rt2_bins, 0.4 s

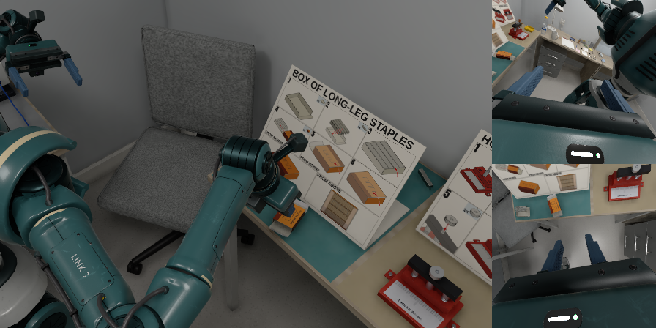R 304 -512 344, 42 -8 -91, -19 -98 0, 42. L 338 66 372, -43 -88 -21, -90 38 23, 110. Base. Camera -234 -747 1076, 59 33 -73, 49 -87 0

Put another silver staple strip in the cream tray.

0 128 128 128 128 128 128 157 128 128 128 128 128 128 0 127 119 131
